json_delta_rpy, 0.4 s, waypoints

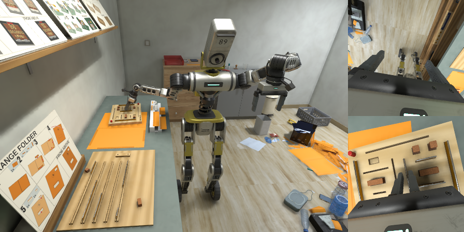R -239 -620 895, 6 -49 -87, -99 -11 -1, 15. L 464 155 1226, 0 0 -100, 0 -100 0, 110. Base. Camera 1208 -337 1603, -87 7 -48, 8 100 2

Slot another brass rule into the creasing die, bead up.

{"right": {"position": {"x": -0.2, "y": -0.4, "z": 30.1}}, "left": {"position": {"x": 0.0, "y": 0.0, "z": 0.2}}}
